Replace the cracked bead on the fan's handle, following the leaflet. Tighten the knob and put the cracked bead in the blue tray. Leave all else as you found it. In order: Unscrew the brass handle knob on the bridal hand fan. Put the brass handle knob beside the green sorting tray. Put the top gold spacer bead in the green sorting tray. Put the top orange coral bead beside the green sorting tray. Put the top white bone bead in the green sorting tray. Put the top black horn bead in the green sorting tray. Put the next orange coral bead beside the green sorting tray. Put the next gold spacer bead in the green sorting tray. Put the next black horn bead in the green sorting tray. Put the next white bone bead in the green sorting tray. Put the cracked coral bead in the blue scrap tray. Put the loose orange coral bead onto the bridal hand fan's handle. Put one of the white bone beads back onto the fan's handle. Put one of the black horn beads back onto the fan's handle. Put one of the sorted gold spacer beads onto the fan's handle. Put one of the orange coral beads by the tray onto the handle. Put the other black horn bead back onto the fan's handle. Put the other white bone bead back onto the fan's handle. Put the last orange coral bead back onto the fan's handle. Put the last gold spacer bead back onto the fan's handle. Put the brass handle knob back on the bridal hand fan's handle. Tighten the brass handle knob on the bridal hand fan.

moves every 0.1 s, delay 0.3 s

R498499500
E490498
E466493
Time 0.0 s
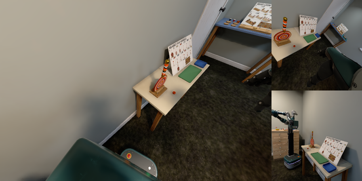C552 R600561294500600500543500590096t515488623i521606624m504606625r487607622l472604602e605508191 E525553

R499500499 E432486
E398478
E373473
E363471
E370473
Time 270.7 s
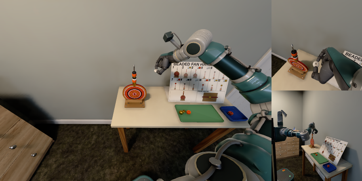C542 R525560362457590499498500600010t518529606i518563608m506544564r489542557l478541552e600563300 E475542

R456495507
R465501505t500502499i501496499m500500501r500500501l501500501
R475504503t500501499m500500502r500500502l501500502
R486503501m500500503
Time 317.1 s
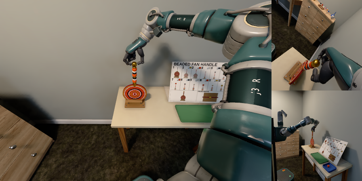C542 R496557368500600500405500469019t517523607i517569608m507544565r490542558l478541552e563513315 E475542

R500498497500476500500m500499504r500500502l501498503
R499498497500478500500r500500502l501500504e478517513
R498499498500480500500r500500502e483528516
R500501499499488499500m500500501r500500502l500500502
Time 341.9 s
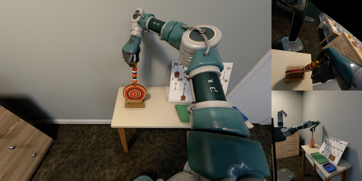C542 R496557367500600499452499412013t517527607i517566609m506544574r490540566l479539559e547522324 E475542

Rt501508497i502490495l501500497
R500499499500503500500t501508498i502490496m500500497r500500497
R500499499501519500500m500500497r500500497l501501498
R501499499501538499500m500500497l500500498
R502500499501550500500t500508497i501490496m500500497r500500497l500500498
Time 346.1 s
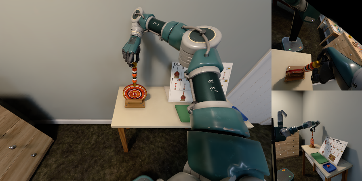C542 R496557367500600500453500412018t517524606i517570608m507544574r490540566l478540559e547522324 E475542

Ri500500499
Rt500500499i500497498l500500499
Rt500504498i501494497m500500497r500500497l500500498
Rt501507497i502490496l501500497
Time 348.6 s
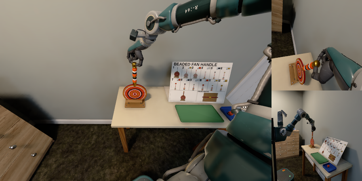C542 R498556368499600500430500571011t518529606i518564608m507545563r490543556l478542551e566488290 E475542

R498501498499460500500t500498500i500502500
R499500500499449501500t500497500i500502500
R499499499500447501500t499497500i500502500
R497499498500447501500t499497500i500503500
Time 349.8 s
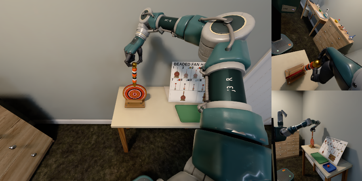C542 R496557367499600500429499430019t517524607i517571608m507544569r490541560l478540555e553516320 E475542

R500500499500491500500r500500502
hold
Rr500501501
R499499498
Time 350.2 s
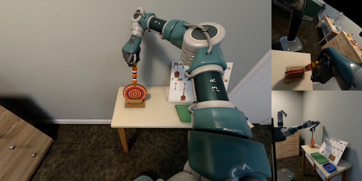C542 R496556367500600500452500412018t517523607i517570608m507544574r490539564l479539559e547522324 E475542

Rt500505500i501495500
R499500499500501499500
Ri500495500
R500500498500501500500t500501500i499500500
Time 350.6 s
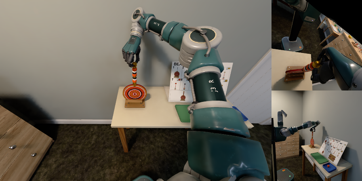C542 R496556367499600500453500412018t517524607i517570608m507544574r490540566l479539559e547522324 E475542

Rt500501499i501497499m500500499
Rt500504497i501494497m500500497r500500497l500500498
Rt501507497i502491496l501500497
Rm500500497r500500497
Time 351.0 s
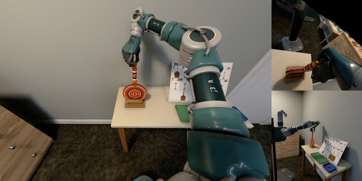C542 R496557367500600500452500412013t517527607i517566608m507544574r490540566l479539559e548522324 E475542

R500499499500511500500t501509497i502490496m500500497r500500497l501501498e508496497
R500499499501531499500m500500497r500500497l501500498
R501499499501546499500m500500497l500500498
R501500499501552500500m500500497r500500497l500500498
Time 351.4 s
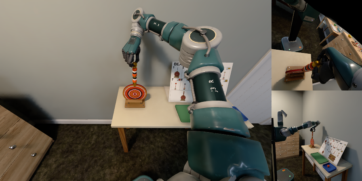C542 R496557367500600500451500413012t517528606i518565607m507544571r490540563l479539557e549522324 E475542

R501500499501553500500
R501500499501554500500m500500497r500501497l500501498
R501500499501554499500e536487471
R501500499502553499500
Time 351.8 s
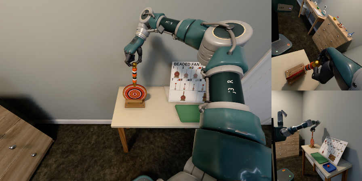C542 R496557367500600499409500458011t516528606i518565607m507544567r490540559l479540554e567517316 E475542

R501500499502547500500m500501498r499501499l500501498
R500500499501537500500
R499500498500529499500e491468478
R498501497500526499500r500502499e469448469
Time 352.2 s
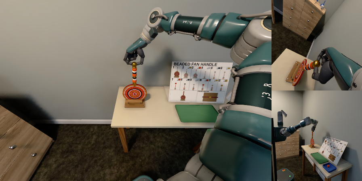C542 R497556368500600499405500530011t516529606i518565607m507544564r490541557l479541552e578509304 E475542

R499500498501521499500t502506498i500493498e460447467
R500500498501513499500t503507497i500492497
R500500499t503508497i501491497
Rt503509496
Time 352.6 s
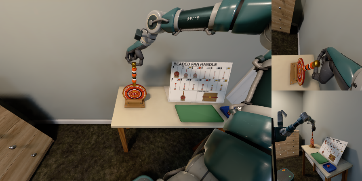C542 R496557368499600499425500566011t516529606i518564607m507545563r490543556l478542551e568491293 E475542

hold
Rt501505498i501495498
R499500499500499499500t500501500i500499500
R499501498500489500500t500499500i500501500
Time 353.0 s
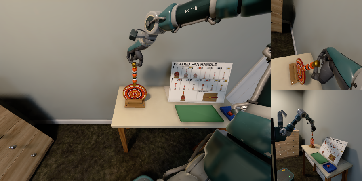C542 R497556368499600500430500571011t517528607i518564607m507545563r490543556l478542551e566489291 E475542

R498501499500470500500t500498500i500502500
R498500499499454501500t500497500i500502500
R499500500499448501500t499497500i500502500
R499499499499447501500t498496500i499503500
R498498498500447501500t499498500m500499504r500498504l500499503
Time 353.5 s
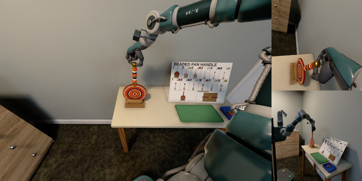C542 R497557368500600500414501550014t517526607i517566608m507545563r490543556l478542551e573500300 E475542

R497498497499447501500t501500500m500498507
R498499497499447501500i500501500m500499509r500498507l501498506e458521532
R498499498498452501500t501501499l500499503
R498499498499462501500m500501504
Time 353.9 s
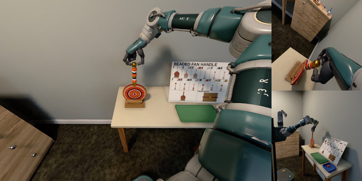C542 R496557368500600500402500479019t516523607i517569608m507544565r490542558l478541552e566511313 E475542

R498499497499471500500r500500502l500500502
R499499497500475499500m500500502r500500502e474513512
R499499498500478499500r500500502e480523515
R499500499500486500500r500500502l501500502
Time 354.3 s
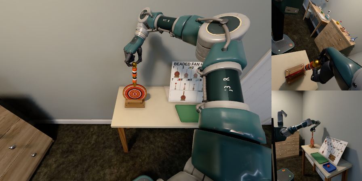C542 R496557367499600500432499427018t517524606i517570608m507544573r490541563l478540556e552516320 E475542

R500500499
hold
R499499497500500499500
hold
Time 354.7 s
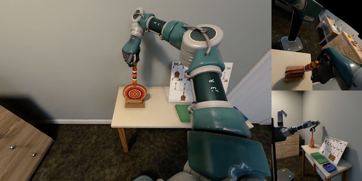C542 R496557367499600500453499412018t517524606i517570608m507543574r490541566l479539559e547522324 E475542

Rt500502500i500497500
R500499499500501500500t501505500i501495500
R500499498i501495500
R500499498500501500500t500503500i500495500
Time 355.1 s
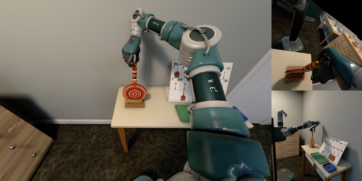C542 R496557367500600500453500412018t517524606i517570608m507543574r490541566l479539559e547522324 E475542

Rt500498500i500498499
Rt500502498i501495497m500500498r500500498l500500499
Rt501506497i502492496m500500497r500500497l500500497
Rt501508497i502491496m500500497
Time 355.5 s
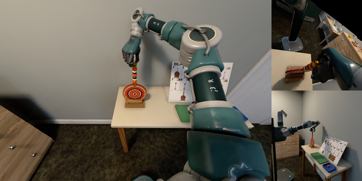C542 R496557367500600499452499412013t517526606i517566608m507543574r490541566l479539559e547522324 E475542

R500499499500504500500t501509497i502490496m500500497r500500497l501500497
R500499499501521500500i501490496m500500497r500500497l501501498
R501500499501539499500m500500497l501501498
R502500499501550500500m500500497r500500497l500500498
R501500499501553500500
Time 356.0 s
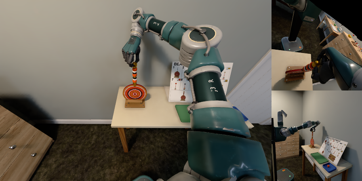C542 R496557367500600500448500415011t518528606i518565608m507544570r490540563l479540556e550521323 E475542

R501500499501554500500m500500497r500501497l500500498
R501500499501554499500
R501501498501553499500m500500497r500501498l500501498e532484471
R501501498501551500500
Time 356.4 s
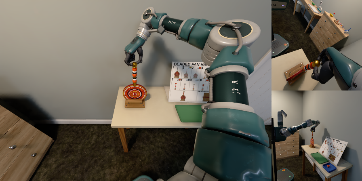C542 R496556368500600500406500467011t517528606i517565608m507544567r490540559l479540554e569516314 E475542

R501500498501543500500m500501498r499501498l500501499
R500500498501533500500
R498501497501527499500e480458473
R498501497500524499500e459443465
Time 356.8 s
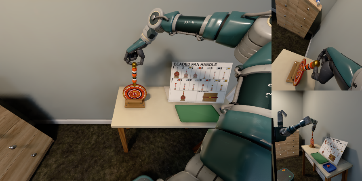C542 R497557368499600499407500538011t517528606i517565608m507544564r490541557l479541551e578508303 E475542

R500501498500517498500e462455472
R500500499500508499500
hold
hold
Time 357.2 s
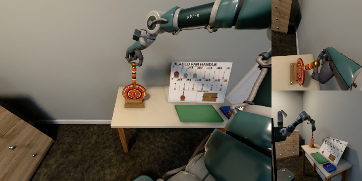C542 R497556368499600499427500568012t517528606i517565608m507545563r490542556l478541551e566490292 E475542

Rt500505498i501494498
R499501498501495499500t499500500i500499500
R498501498500478500500t499499500i500501500
R498501499499460500500t500498500i500502500
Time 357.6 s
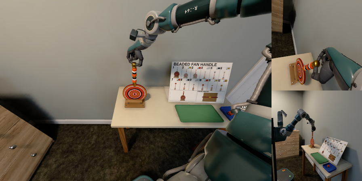C542 R497556368499600499430500571012t518528606i517565608m507545563r490542556l478541551e566489291 E475542

R499500501499450501500t500497500i500503500
R499499500500447501500t500497500i500503500
R498498498500446502500t499497500
R498498497499446501500i500502500m500500502r500499501l500499501
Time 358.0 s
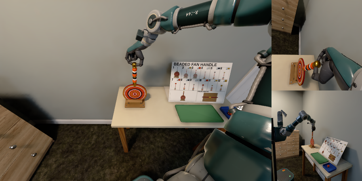C542 R497557368501600499409501541014t517527606i517566608m507545563r490542556l478541551e573502302 E475542

R498499497498447501500m500499506r500497503l501498503e461522533
R498499498498449501500t501500500r500499506l500498505
R499500498499458501500m500500506r500499505l500499503
R498499497499468500500m500500506l500500502
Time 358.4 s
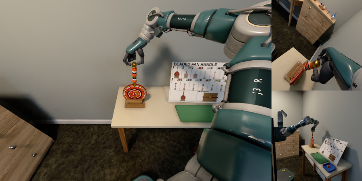C542 R496557368500600500405500468019t516523606i517569608m507544564r490541557l478541552e563512315 E475542

R499499497499474500500r500500502l501500502e472512512
R499499498500476500500r500500502e478522515
R499500499500482500500r500500502e485524513
Rr500500502l500500502
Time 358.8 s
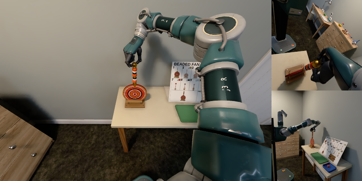C542 R496557367499600500436499424019t517523606i517570608m507544572r490540562l478539556e550517321 E475542

R500499498500498499500r500500502
Rl500500502
Ri500499500
Rt500505500i500495500
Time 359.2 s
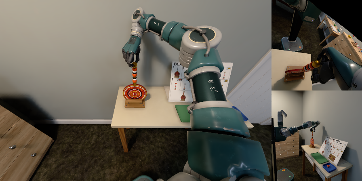C542 R496557367499600500452499412019t517523606i517570608m507544574r490540565l478539558e547522324 E475542

R499500498500501500500
Ri500495500
R500499498500501500500
Rt500499500i500498499
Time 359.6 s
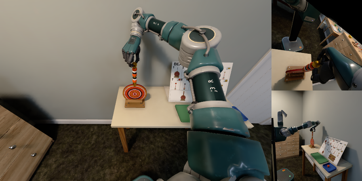C542 R496557367500600500453500412015t517526606i517567608m507544574r490540566l478539560e547522324 E475542

Rt500502498i501495497m500500498r500501498l501500498
Rt501506497i502492496m500500497r500500497
Rt501507497i502491496m500500497l501500497
R500499499501513500500t501508498i502490496m500500497r500500497
R501500499501533499500m500500497r500500497l501500497e531490490
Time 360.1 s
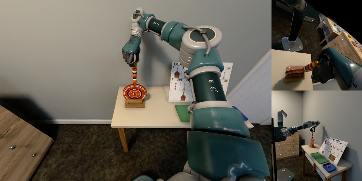C542 R496557367500600499452499413011t517528606i518564608m507544572r490540564l479539558e547522324 E475542

R502500499501547500500t500508497m500500497
R502501499501552500500i501489496m500500497r500500497l500500498
R501501499501554500500m500500497l500500498
R501501499501554499500e543490473
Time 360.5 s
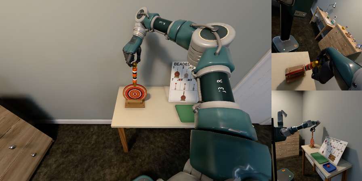C542 R496557367500600500423500436011t517529606i518564608m507544568r490540561l479539555e558519320 E475542

R501501499501553499500m500500497r500501498l500501498
R501501499501553499500
R501501499501547500500
R501501498501537500500m500501499r500501499l500501499e505478478
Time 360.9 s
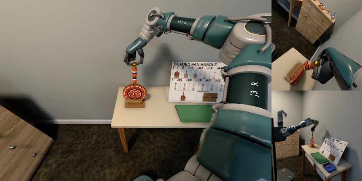C542 R496556368500600499400500505011t517529606i518564608m507544565r490540559l479540553e575513310 E475542

R500501498501528499500e491469478
R499502497500525499500e467448468
R500501498500521499500r500501499l500501499e459448467
R501501498500512499500
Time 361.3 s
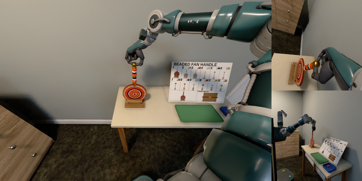C542 R497556368499600499417500556011t517529606i518564608m507545563r490541557l478541551e577503300 E475542

hold
hold
Rt501506497i502492496r500501500
R500501498500495499500t500502499i501497499
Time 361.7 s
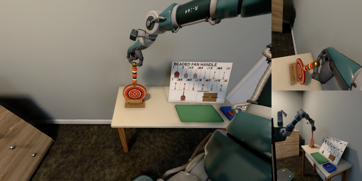C542 R497556368499600500430499571011t517529607i518564608m507545563r490542556l478542551e567489291 E475542

R498501498500478499500t499499500i500501500r500499500
R498501498499459500500t499498500r500499500
R499501500499449501500t499497500i499502500
R499500500499447501500t499497500i499502500
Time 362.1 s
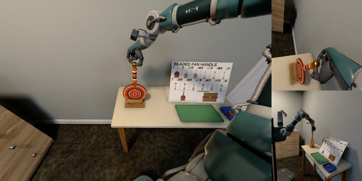C542 R497556368500600500422500563011t518528606i518565608m507545563r490543556l478542551e570493294 E475542

R497499498499447501500t499496500i499504500
R497498497499447501500t500498500
R498499497499447502500m500499504r500499502l500500502
R498499498499449501500m500499506r500499506l500499503e456519529
